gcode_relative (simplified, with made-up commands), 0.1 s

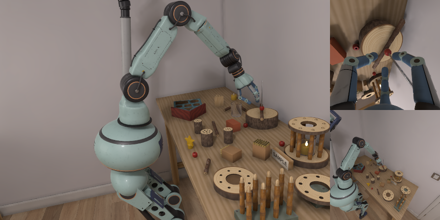R 563 67 135, 43 -18 -88, 81 -35 47, 39, tips 0 -28 147, 24 14 147, -24 14 147. Base. Camera 82 -1090 584, 1 94 -35, 99 -6 -12

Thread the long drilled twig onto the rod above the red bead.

G91 G1 X-19.4 Y-3.7 Z-3.4 A0.9 B2.3 C1.1 S39.2
